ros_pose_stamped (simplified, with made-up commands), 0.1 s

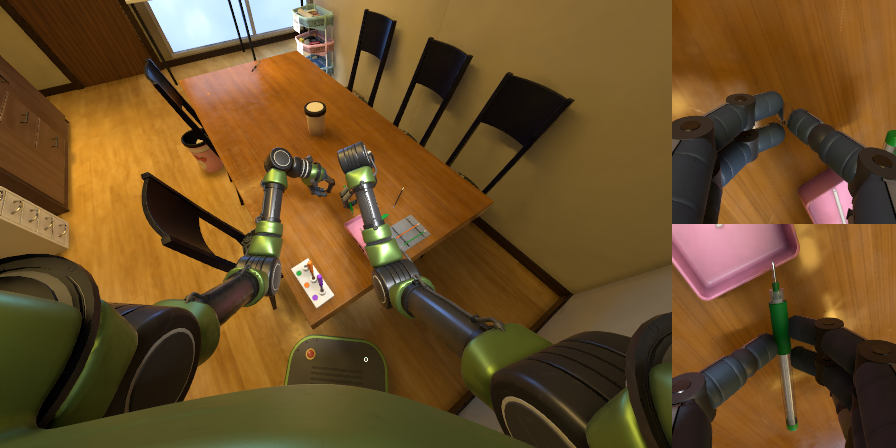R 618 -1 91, 3 28 -96, -35 90 26, 5, tips 0 -12 145, 12 10 147, -12 9 146. L 681 99 75, 20 -31 -93, 18 -92 35, 2, tips 0 11 145, 12 -9 147, -12 -6 146. Base. Camera 105 8 741, 54 5 -84, 9 -100 0
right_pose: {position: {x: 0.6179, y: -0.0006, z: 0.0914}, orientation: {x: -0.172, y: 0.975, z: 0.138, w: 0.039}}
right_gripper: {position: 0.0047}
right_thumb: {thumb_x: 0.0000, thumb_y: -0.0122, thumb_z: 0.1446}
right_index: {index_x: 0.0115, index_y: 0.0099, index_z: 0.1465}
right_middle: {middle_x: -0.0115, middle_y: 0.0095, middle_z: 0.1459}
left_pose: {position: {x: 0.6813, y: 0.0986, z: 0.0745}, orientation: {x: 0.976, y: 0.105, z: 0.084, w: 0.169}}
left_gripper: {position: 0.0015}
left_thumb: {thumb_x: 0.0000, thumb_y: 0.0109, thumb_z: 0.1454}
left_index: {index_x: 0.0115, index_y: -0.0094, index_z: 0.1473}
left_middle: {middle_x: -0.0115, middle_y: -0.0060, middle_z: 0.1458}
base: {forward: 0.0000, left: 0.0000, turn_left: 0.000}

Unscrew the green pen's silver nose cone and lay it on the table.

right_pose: {position: {x: 0.5710, y: -0.0358, z: 0.0814}, orientation: {x: -0.279, y: 0.956, z: -0.034, w: 0.078}}
right_gripper: {position: 0.0000}
right_thumb: {thumb_x: 0.0000, thumb_y: 0.0028, thumb_z: 0.1376}
right_index: {index_x: 0.0115, index_y: -0.0036, index_z: 0.1404}
right_middle: {middle_x: -0.0115, middle_y: -0.0025, middle_z: 0.1408}
left_pose: {position: {x: 0.6834, y: 0.0828, z: 0.0519}, orientation: {x: 0.999, y: 0.031, z: 0.022, w: 0.036}}
left_gripper: {position: 0.0000}
left_thumb: {thumb_x: 0.0000, thumb_y: 0.0069, thumb_z: 0.1444}
left_index: {index_x: 0.0115, index_y: -0.0034, index_z: 0.1453}
left_middle: {middle_x: -0.0115, middle_y: -0.0044, middle_z: 0.1458}
base: {forward: 0.0000, left: -0.0001, turn_left: 0.000}
